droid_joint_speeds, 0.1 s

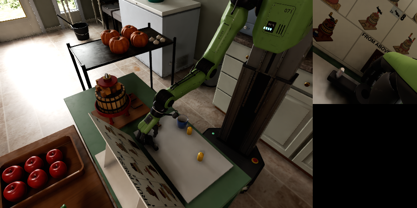R joints 21 6 69 -53 9, 607 -225 35, 0 0 -100, 99 -17 0, 52, tips 15 13 124, 24 80 125, 6 81 125, -10 40 66. Torso joints 782. Base. Camera 953 197 771, -50 -53 -68, -71 70 -2

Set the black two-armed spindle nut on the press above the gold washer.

[0.01, 0.00, -0.02, 0.01, 0.00, 0.47, -0.001, 0.021, 0.000, 0.000, -0.021, 0.000, 0.000, -0.018, 0.000, 0.000, 0.000, 0.000, 0.000, 0.000, 0.000, 0.00]
